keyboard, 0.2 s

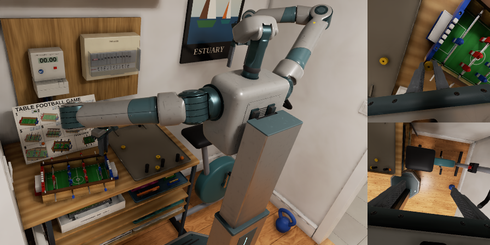R 387 527 1528, 0 100 0, 82 0 57, 128. L -300 983 1167, 0 100 0, -41 0 -91, 23. Base. Camera 1903, 7 53 84, 99 -14 0

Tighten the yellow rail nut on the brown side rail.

L> e23 x23
